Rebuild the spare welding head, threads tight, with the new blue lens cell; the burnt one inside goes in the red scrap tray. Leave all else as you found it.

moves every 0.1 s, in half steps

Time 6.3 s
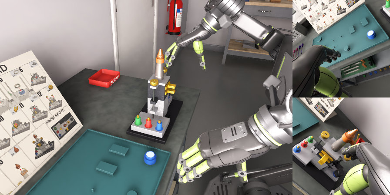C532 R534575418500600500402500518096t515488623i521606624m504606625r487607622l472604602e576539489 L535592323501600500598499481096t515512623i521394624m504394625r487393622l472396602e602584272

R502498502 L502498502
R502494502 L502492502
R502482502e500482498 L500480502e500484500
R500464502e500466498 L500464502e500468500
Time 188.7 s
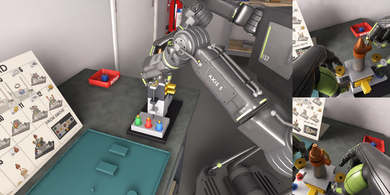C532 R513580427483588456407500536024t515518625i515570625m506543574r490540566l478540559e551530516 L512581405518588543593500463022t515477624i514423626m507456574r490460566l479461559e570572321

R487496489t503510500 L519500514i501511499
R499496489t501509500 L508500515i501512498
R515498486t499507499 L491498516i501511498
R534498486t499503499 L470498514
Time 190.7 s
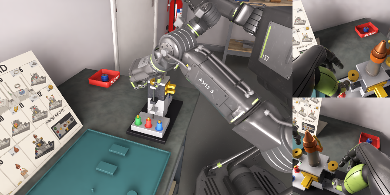C532 R522580432483588456407500536018t515523624i515569625m506543574r490540566l478540559e554529520 L504582401518588543593499462018t515476624i515430625m507456574r490460566l479461559e569572323

hold
R480498502 L524498497
R463498505 L542498494
R469498499 L534498500
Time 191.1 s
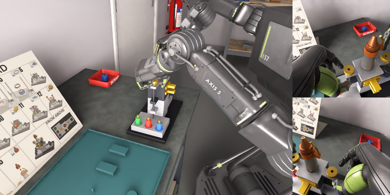C532 R517580433483588456407500536018t515523624i515570625m506543574r490540566l478540559e555530521 L509582400518588543593500462018t515476624i515430625m507456574r490460566l479461559e571572321

R485498489 L520498510
R493498483 L511498518
R492498479 L512498523
R490498480t505504500 L514500523i501505500e494496505
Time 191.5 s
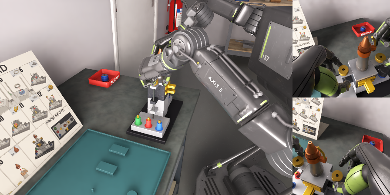C532 R515580429484588456407500535024t512518624i515570625m506543574r490540566l478540559e553530518 L511581404518588543593500463021t515476624i514424626m507456574r490460566l479461559e571573321

R488498484t505506500 L517500520
R485498487t505508500 L520498515i502509499
R487496488t504510499 L519498514i502510499
R498496487t502510499 L506500514i502512498
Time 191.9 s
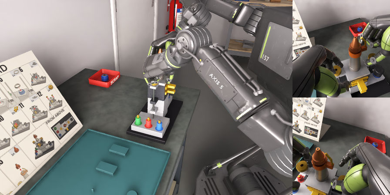C532 R512580426483588456407500536018t518523625i515570625m506543574r490540566l478540559e551530515 L514581407518588543593499462019t515477624i516428626m507456574r490460566l479461559e570572321

R515498486t500507499 L491498516
R533498488t498501500 L472498514i500506499
R543498491t497497500 L462498509i499498501
R534498500t498496500 L469498499i499495501
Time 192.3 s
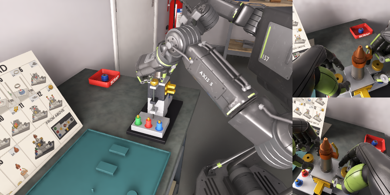C532 R518580424483588456407500536016t516526624i515570625m506543574r490540566l478540559e549529512 L507582409519588543593499462016t515476624i516434625m507456574r490460566l479461559e567572326

R520498510 L485498489
R512498516t499498500 L491498481
R512498521e512496521 L493498477
R514500521i499496499 L490496478t496496499
